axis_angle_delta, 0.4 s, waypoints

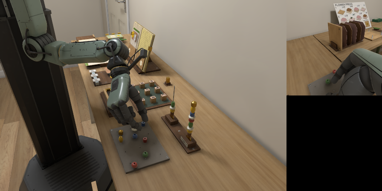R 573 120 89, 56 24 -79, 38 -92 -1, 13, tips 19 33 148, 21 79 150, 8 52 90, -14 48 79. Camera 979 -216 528, -64 55 -54, 65 76 0

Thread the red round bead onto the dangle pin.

position: 1.8 -6.8 -1.2; rotation: -0.02 -0.04 -1.00 17.1; gripper: 1.3; thumb: 0.0 0.0 0.0; index: 0.0 0.0 0.0; middle: 0.0 0.0 0.0; ring: 0.0 0.0 0.0
